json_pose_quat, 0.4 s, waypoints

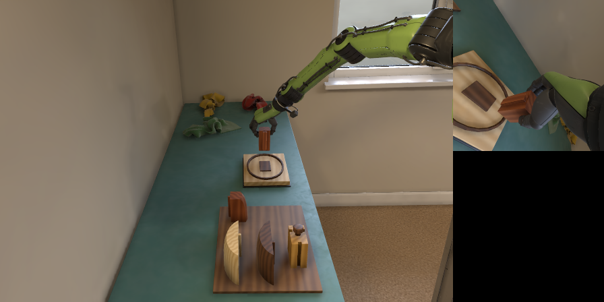R 179 -819 924, -18 -34 -92, 91 -42 -2, 38, tips 16 19 124, 24 73 125, 7 73 125, -10 43 56. Base. Camera 847 431 1547, -33 -83 -44, -92 39 -4
{"arm": {"position": [0.179, -0.819, 0.924], "rotation": [0.099, 0.825, 0.530, -0.170], "gripper": 0.038, "thumb": [0.016, 0.019, 0.124], "index": [0.024, 0.073, 0.125], "middle": [0.007, 0.073, 0.125], "ring": [-0.010, 0.043, 0.056]}, "base": [0.000, 0.000, 0.000]}

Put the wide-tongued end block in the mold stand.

{"arm": {"position": [0.179, -0.821, 0.886], "rotation": [0.094, 0.824, 0.532, -0.171], "gripper": 0.023, "thumb": [0.017, 0.045, 0.117], "index": [0.023, 0.059, 0.122], "middle": [0.006, 0.060, 0.121]}}
